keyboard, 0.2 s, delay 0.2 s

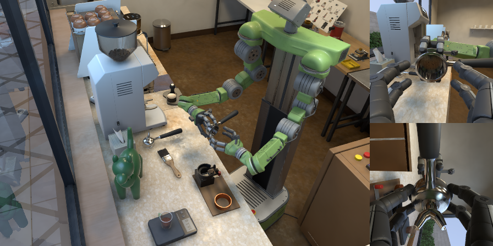R 159 1106 1227, 52 0 -85, 0 -100 0, 54, tips 19 -36 146, 18 34 146, -18 33 146, -18 -36 146. L 191 1107 1187, -61 1 80, 80 -1 61, 73, tips 18 45 147, 18 -45 147, -18 -44 147, -18 45 147. Base. Camera 1321, 1 66 75, 100 -2 0

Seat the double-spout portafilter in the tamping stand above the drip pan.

R> x15 L> a5 w7 x11 thumb 0 -1 0 index 0 1 0 middle 0 1 0
